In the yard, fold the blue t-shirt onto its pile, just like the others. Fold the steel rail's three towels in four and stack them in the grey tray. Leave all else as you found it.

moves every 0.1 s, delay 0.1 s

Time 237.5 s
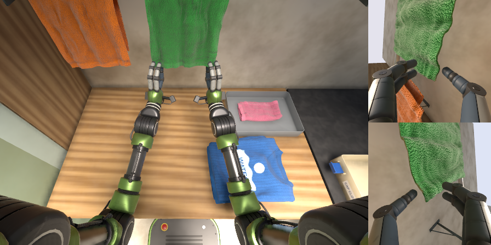C557 R525613388486430570514429431049t500466646i512533647m488533647e552655253 L476614390515430570515571569050t500534646i512467647m488467646e446655255 E500557

R499497500
hold
hold
hold
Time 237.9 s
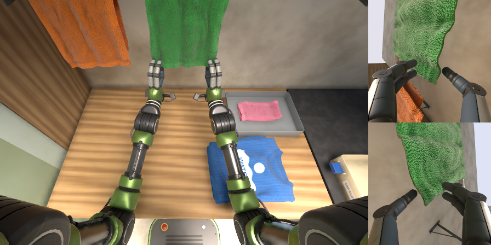C557 R525611389486430570514429431049t500466646i512533647m488533647e552655255 L476613391515430570515571568050t500534646i512467647m488467646e446655257 E500557

Rt500502500i500498500m500497500 Lt500497500i500503500m500503500
Rt500504500i500497500 L500499499m500502500
R500499499t500502500i500498500 Lt500498500i500502500m500502500
Rt500504499i500497499m500497499 Lt500496500i500503500m500503500
Rt500502500i500497500m500497500 Lt500497500i500503500m500503500
Rt500503500i500498500m500498500 L500498499t500497500
R500499500t500501500 Lt500499500m500502500
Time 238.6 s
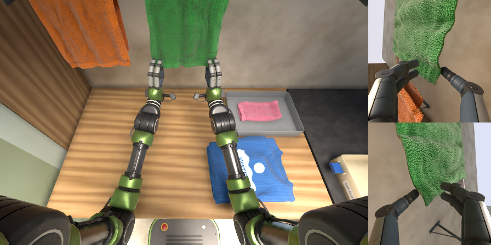C557 R525611389486430570514429431041t500471645i512529646m488529646e552655255 L476613391515430570515571568041t500529646i512471647m488471647e446654257 E500557

Rt500503500i500498500m500498500
Rt500499500i500499500m500499500
Rt500499500
Rt500501500 L500499499t500498500i500501500m500501500
Rt500506499i500497499m500496499 Lt500494498i500504499m500504499
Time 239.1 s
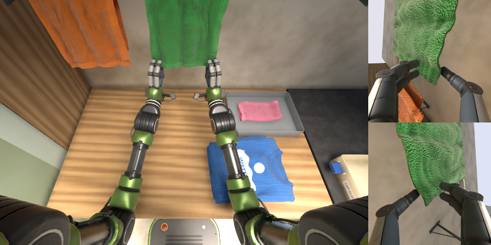C557 R525611389486430570514429431039t500471645i512528646m488527646e552655255 L476612391515430570515571568039t500529646i512472647m488472646e446654257 E500557

R500498499t500501500i500499500m500499500 Lt500498500i500501500m500501500
Rt500505499i500495499m500495499 Lt500495499i500504499m500504499
Rt500501501i500497501m500497501 L500499499t500501501i500500501m500500501
Rt500505499i500498500m500497500 Lt500496499i500504499m500504499
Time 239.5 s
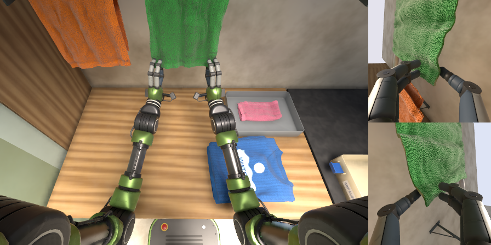C557 R525611389486430570514429431032t500476645i512525646m488524646e552655255 L476612391515430570515571568032t500524645i512475646m488475646e446654257 E500557

Rt500500501i500499501m500499501 L500498500t500500501i500501501m500501501
Lt500497500i500503500m500502500
R500499499t500499500 Lt500499501
Rt500506499i500496499m500495499 Lt500497499i500503499m500503499
